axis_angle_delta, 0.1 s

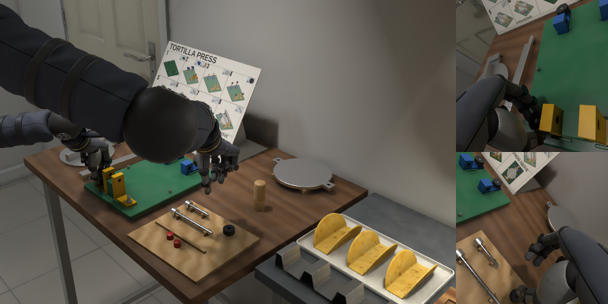R 510 -251 132, 0 0 -100, 91 42 0, 36, tips 15 21 124, 24 73 125, 6 72 125, -10 40 67, -22 39 59. L 399 72 48, 0 0 -100, -79 -62 0, 19, tips 15 -28 124, 24 -63 125, 6 -60 125, -10 -41 63, -21 -39 57. Base. Camera -102 -989 699, 59 66 -46, 75 -66 0

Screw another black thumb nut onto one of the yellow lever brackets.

right position: 0.0 0.0 0.0; gripper: 3.6; thumb: 0.0 0.0 0.0; index: 0.0 0.0 0.0; middle: 0.0 0.0 0.0; ring: 0.0 0.0 0.0; little: 0.0 0.0 0.0
left position: 0.1 -0.1 0.0; rotation: 0.00 0.00 -1.00 18.5; gripper: 0.3; thumb: 0.2 -2.2 -0.7; index: -0.2 1.1 -0.3; middle: -0.1 1.0 -0.4; ring: 0.0 0.0 -0.2; little: 0.0 0.0 -0.2
base: 0.0 0.0 0.0
